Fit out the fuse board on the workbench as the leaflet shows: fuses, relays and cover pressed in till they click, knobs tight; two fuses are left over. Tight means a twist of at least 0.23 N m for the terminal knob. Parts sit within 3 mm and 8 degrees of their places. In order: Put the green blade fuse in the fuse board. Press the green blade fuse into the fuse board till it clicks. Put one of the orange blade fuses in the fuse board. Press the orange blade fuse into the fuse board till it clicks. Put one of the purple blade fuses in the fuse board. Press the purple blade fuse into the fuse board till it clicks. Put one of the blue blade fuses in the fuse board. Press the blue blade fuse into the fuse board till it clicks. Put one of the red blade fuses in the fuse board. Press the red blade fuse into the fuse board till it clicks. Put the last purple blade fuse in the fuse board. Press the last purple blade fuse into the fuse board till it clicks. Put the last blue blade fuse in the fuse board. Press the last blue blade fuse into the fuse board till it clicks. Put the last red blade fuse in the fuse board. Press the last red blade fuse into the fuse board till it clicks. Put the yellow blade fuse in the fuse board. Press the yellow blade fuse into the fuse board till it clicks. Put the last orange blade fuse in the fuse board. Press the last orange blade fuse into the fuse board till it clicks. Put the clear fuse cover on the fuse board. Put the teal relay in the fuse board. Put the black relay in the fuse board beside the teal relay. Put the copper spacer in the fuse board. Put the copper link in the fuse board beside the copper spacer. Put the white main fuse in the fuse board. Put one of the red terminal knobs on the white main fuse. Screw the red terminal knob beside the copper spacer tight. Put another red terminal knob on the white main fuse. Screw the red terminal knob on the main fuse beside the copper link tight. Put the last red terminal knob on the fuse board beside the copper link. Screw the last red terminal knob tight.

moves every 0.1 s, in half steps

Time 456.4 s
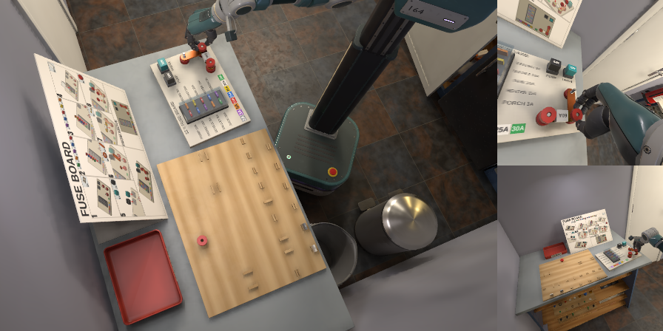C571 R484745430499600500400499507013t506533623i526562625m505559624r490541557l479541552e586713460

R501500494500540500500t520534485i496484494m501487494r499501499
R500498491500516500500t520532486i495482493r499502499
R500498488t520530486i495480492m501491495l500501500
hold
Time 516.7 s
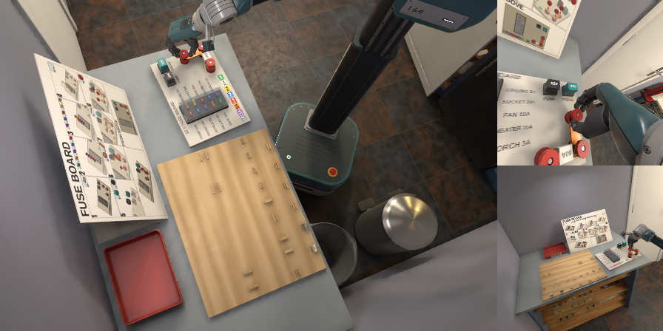C571 R471745422498600499400498508021t515529624i524565625m506566625r490540565l479539559e566708467

Rt505538481i497482492m499482490l501500497
Ri497481492m499481491r500500497
Rt504537482i497479492m499479490r500500497l501501497
Rt503531487i497483495m499482493
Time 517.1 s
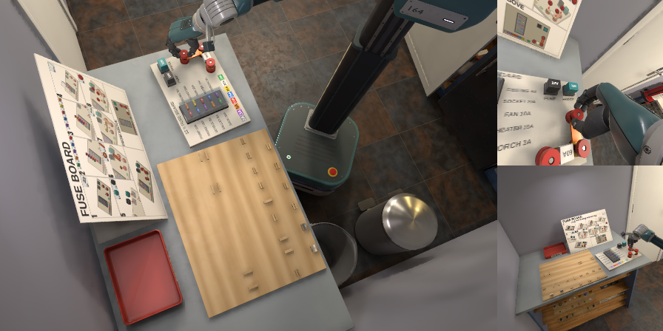C571 R471745421498600499400498508019t516531623i524563625m506565625r490540561l479539556e566708467

Rt502526490i498486496m500485494r500500497l500500498
Rr500501497l500500498
Rl500500498
hold
Rr500501498l500501498
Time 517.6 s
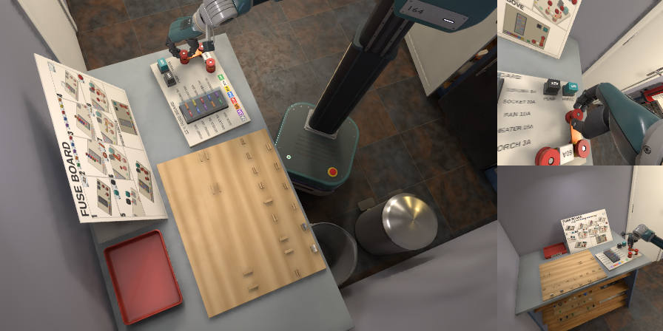C571 R471745421498600499400498508019t515530624i525563625m506565625r490541558l479540552e566708467

hold
R503498499500504500500
R503500499500526500500r499501499l500501499
R503500499502550501500
R503502499503564499500
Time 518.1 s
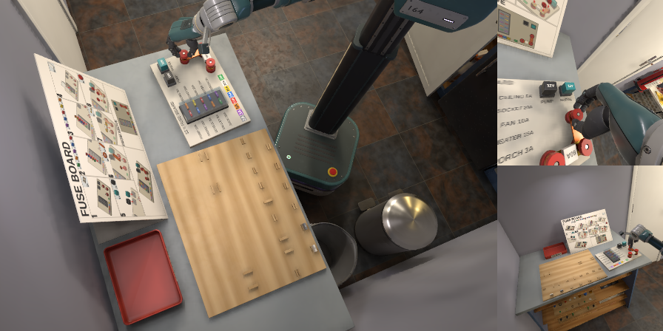C571 R471745422498600500403498526019t513530624i525563625m507565625r490542556l478541551e566712460

R501502498501566498500e482532421
R503502499501566498500t508531487i496485494m499482492r500501500
R503502502503566499500t512534484i496484493m498479490
R505502503503566499500t515537482i496483493m498477490
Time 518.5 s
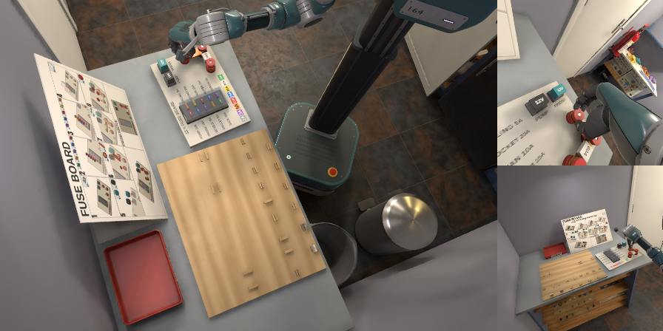C571 R471746421498600501426498567017t506532622i525561624m507566625r490543556l478541551e562718444

R506502501500562500500t517537482m499477489e469510432
R506500501500540500500t519537482m500477489
R505500503501516498500
Rt520536482i494480492
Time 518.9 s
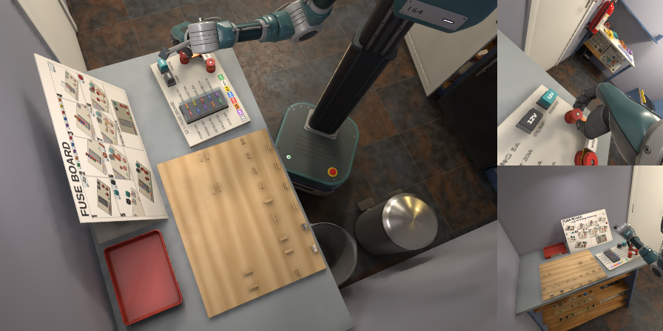C571 R471746422499600501449498586016t506533622i526562625m511565625r490543556l478541551e559719435

hold
Rt516528489i496484494m495482492
R504500497498504499500t506510498i500494498m498494498
R504500497498506499500t500499500i502499500m501501500
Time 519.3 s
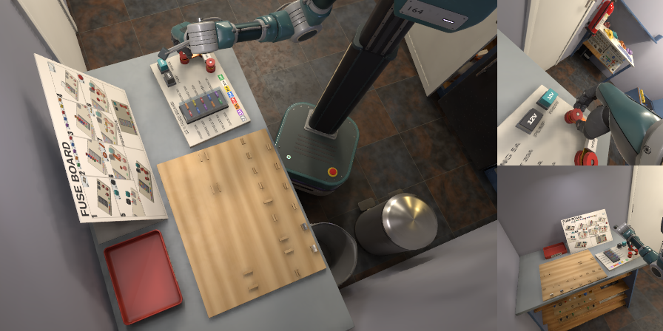C571 R471746422499600501450498586017t506532622i525563625m508564625r490543556l478541551e559719434

R502498497500508500500i501500500m502502500
R502496497500500500500t501498500i500501500m501502500
R501496498500466500500t501498500i500502500m501501500
R502496501500430500500t502493500i499505499m500504499r500499501l500499501
